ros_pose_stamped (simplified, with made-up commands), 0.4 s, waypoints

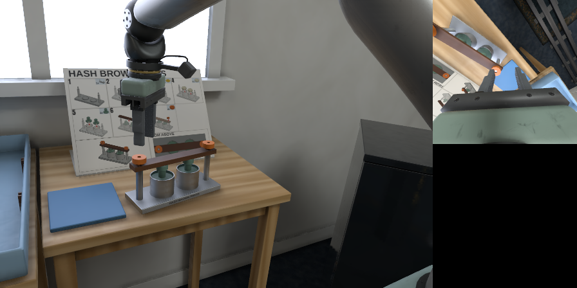R 555 312 189, 0 0 -100, -78 62 0, 44. Base. Camera -61 488 421, 81 -46 -36, -46 -88 8
pose: {position: {x: 0.5555, y: 0.3124, z: 0.1888}, orientation: {x: -0.436, y: 0.900, z: 0.002, w: 0.002}}
gripper: {position: 0.0444}
base: {forward: 0.0000, left: 0.0000, turn_left: 0.000}

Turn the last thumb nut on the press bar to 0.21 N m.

pose: {position: {x: 0.4957, y: 0.3134, z: 0.2206}, orientation: {x: -0.435, y: 0.900, z: 0.001, w: 0.000}}
base: {forward: 0.0000, left: 0.0002, turn_left: 0.000}
